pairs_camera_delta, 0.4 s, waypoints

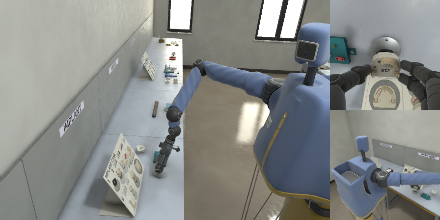R -37 344 1669, -36 84 41, -2 43 -90, 57, tips 0 -40 176, 15 40 178, -15 39 178. Base. Camera 1139, 4 -89 -45

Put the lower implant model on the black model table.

position x=+0 y=+2 z=+1 rotation rx=-0.2 ry=-0.2 rz=+0.0 grip=-15 thumb thumb_x=+0 thumb_y=+15 thumb_z=-3 index index_x=+0 index_y=-13 index_z=-2 middle middle_x=+0 middle_y=-12 middle_z=-2 | base forward=+0 left=+0 turn_left=+0.0
